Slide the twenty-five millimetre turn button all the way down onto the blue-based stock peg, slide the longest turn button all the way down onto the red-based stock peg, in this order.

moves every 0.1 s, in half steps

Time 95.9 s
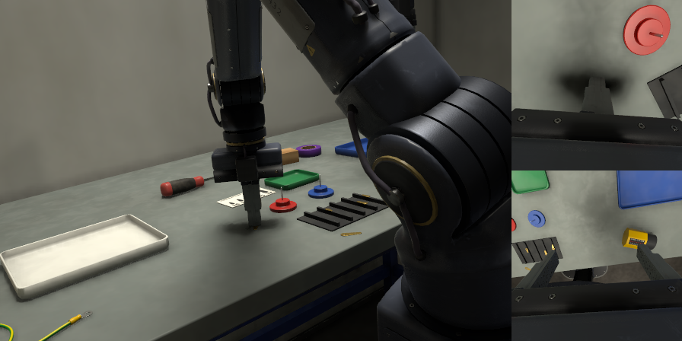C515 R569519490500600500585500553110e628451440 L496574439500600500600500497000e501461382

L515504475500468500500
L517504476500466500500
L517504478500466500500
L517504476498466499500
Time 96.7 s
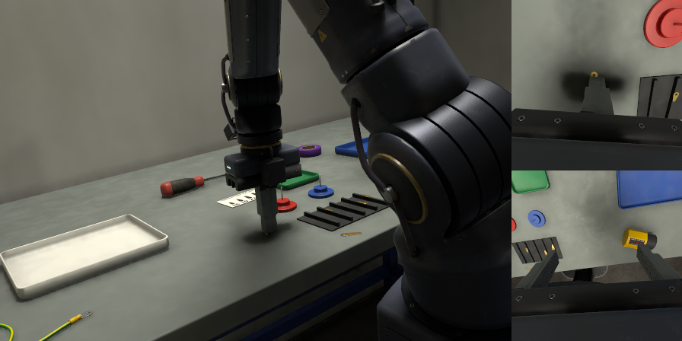C515 R569519490500600500585500553110e628452440 L502574430499600501589500546000e507457378

L515504477498466499500
L512504480500472500500
L511504482501478498500
L508504488501484498500
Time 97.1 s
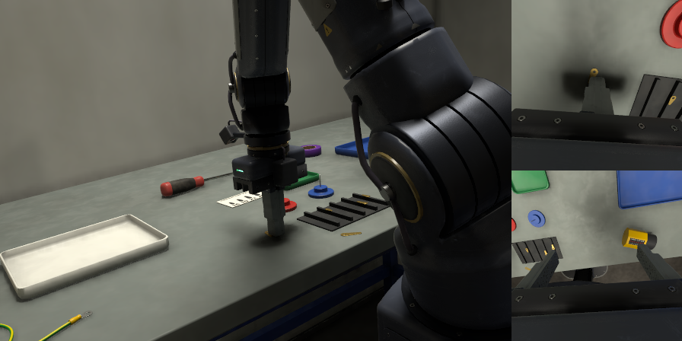C515 R569518490500600500585500553110e628452440 L504574426500600501577500564000e510455376

L505502489498490499500
L504494493
L501486498500502500500
L498484506502508501500
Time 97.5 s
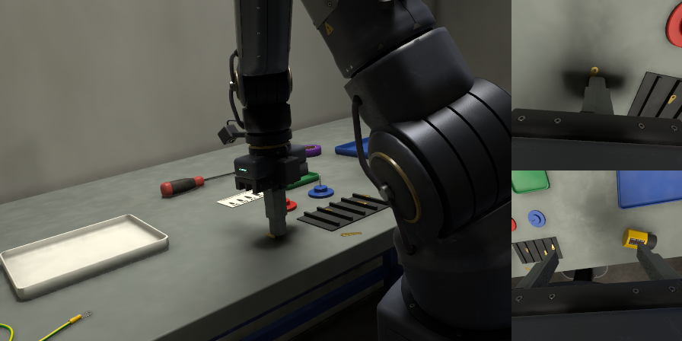C515 R568519490500600500585500553110e628452440 L505573425500600500575500567000e511454375

L497488512500512500500
L494492513500514500500
L495494511500514500500
L496496505
